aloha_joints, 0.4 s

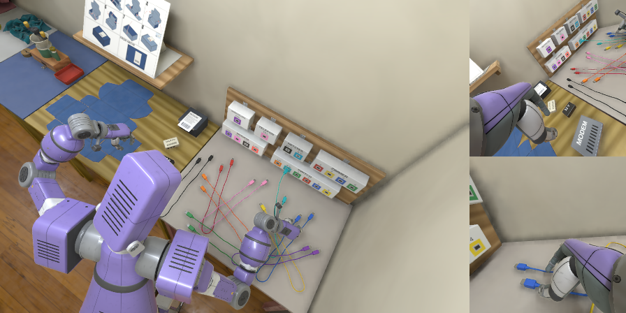R joints 23 34 21 110 -12 -88 116, 427 -570 44, 60 -29 -75, -44 -90 0, 16, tips 15 25 124, 15 68 125, 6 43 74, -10 40 66. L joints 84 59 -22 122 82 -94 15, 459 219 263, 0 -1 -100, -82 57 -1, 15, tips 15 -25 124, 15 -68 125, 6 -43 75, -10 -40 67. Torso joints 388. Base. Camera -33 -281 1251, 51 5 -86, 27 -96 10
[1.462, 1.023, -0.379, 2.135, 1.436, -1.644, 0.257, 0.16, 0.015, -0.025, 0.124, 0.015, -0.068, 0.125, 0.006, -0.043, 0.075, -0.010, -0.040, 0.067, 0.409, 0.587, 0.358, 1.926, -0.208, -1.539, 2.030, 0.16, 0.015, 0.025, 0.124, 0.015, 0.068, 0.125, 0.006, 0.043, 0.074, -0.010, 0.040, 0.066, 0.388, 0.000, 0.000, 0.000]

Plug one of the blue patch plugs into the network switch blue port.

[1.462, 1.024, -0.378, 2.136, 1.437, -1.644, 0.257, 0.16, 0.015, -0.025, 0.125, 0.016, -0.068, 0.126, 0.006, -0.043, 0.074, -0.010, -0.040, 0.067, 0.532, 0.609, 0.289, 1.761, -0.201, -1.511, 1.999, 0.17, 0.015, 0.025, 0.124, 0.015, 0.068, 0.125, 0.006, 0.043, 0.074, -0.010, 0.040, 0.066, 0.388, 0.000, 0.000, 0.000]
